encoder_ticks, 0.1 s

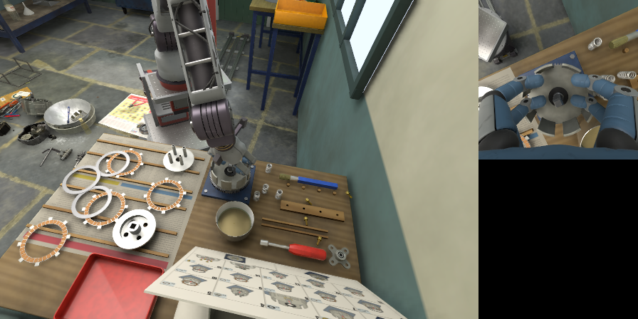R joints 5 40 96 20 59 -50, 830 27 78, -19 32 -93, 85 53 0, 37, tips 18 -27 130, 18 26 130, -18 27 131, -18 -27 131. Torso joints 391. Camera 1223 -175 626, -56 31 -77, 43 90 5
2106,2498,3143,2280,2721,1484,37,18,-27,130,18,26,130,-18,27,131,-18,-27,131,391

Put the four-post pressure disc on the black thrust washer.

2106,2497,3143,2279,2721,1484,40,18,-28,130,18,28,130,-18,28,130,-18,-28,130,391
